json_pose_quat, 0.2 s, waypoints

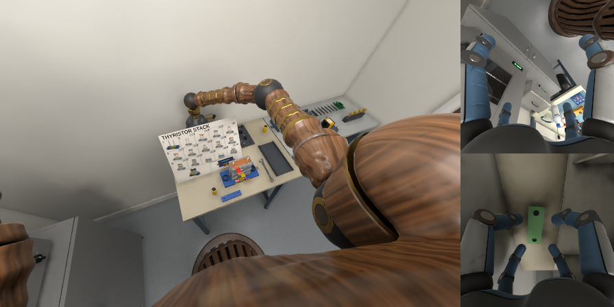R 814 -97 69, 2 0 -100, -67 74 -1, 83, tips 0 -52 179, 51 0 178, 0 51 178, -51 0 178. L 128 527 513, 0 0 -100, 0 -100 0, 195, tips 0 110 179, 110 0 179, 0 -110 179, -110 0 179. Base. Head -22 55. Camera 105 -26 849, 53 -22 -82, -38 -93 0
{"right": {"position": [0.814, -0.097, 0.069], "rotation": [0.009, -0.358, 0.933, -0.004], "gripper": 0.083, "thumb": [0.000, -0.052, 0.179], "index": [0.051, 0.000, 0.178], "middle": [0.000, 0.051, 0.178], "ring": [-0.051, 0.000, 0.178]}, "left": {"position": [0.128, 0.527, 0.513], "rotation": [0.001, 1.000, 0.000, -0.001], "gripper": 0.195, "thumb": [0.000, 0.110, 0.179], "index": [0.110, 0.000, 0.179], "middle": [0.000, -0.110, 0.179], "ring": [-0.110, 0.000, 0.179]}, "base": [0.000, 0.000, 0.000], "head": [-0.385, 0.958]}

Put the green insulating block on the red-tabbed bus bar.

{"right": {"position": [0.814, -0.097, 0.057], "rotation": [0.012, -0.357, 0.934, -0.005], "ring": [-0.052, 0.000, 0.178]}, "left": {"position": [0.128, 0.527, 0.514], "rotation": [0.000, 1.000, 0.000, 0.000]}, "head": [-0.383, 0.959]}
